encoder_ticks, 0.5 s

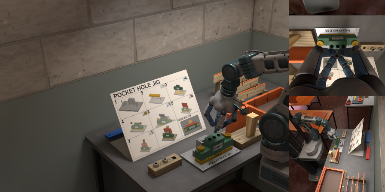R joints -72 65 -26 144 5 48 -35, 361 168 164, 24 -2 -97, 77 62 17, 16, tips 0 -17 156, 18 0 156, 0 18 156, -17 0 156. Torso joints 577. Base. Camera -401 1237 926, 67 -60 -44, -68 -73 -4
1227,2789,1756,3682,2101,2599,1652,16,0,-17,156,18,0,156,0,18,156,-17,0,156,577,0,0,2048

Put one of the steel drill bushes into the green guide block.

1211,2878,1745,3720,2083,2558,1595,1,0,-8,152,2,0,148,0,3,148,-1,0,148,577,0,0,2048
